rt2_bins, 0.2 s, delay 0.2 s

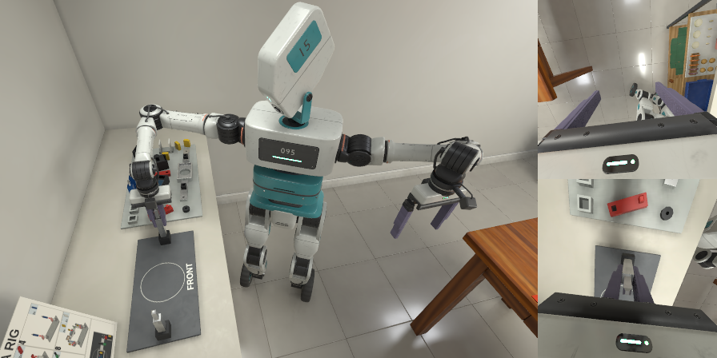R 335 -434 126, 0 0 -100, -46 89 0, 22. L 316 415 349, 0 0 -100, 48 -88 0, 128. Base. Camera 924 93 989, -73 -14 -67, -23 97 4

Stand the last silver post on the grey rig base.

0 128 128 125 128 128 128 255 128 128 128 128 128 128 0 128 128 128
